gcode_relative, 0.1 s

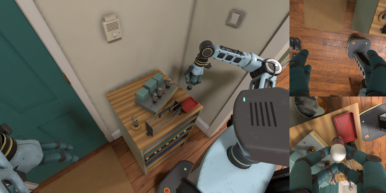R 420 -307 1006, 8 15 -99, -90 43 -1, 21, tips 19 -18 130, 19 19 131, -19 5 126, -19 -5 126. L 369 433 1227, 0 0 -100, 0 -100 0, 112, tips 19 66 131, 19 -66 131, -19 -66 131, -19 66 131. Base. Camera 142 282 1592, 50 -40 -77, -66 -75 -4

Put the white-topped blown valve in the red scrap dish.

T1 G91 G1 X-10.9 Y-6.1 Z-5.1 A0.6 B-0.2 C2.0 S6.0
T2 G91 G1 X-0.1 Y-0.4 Z0.1
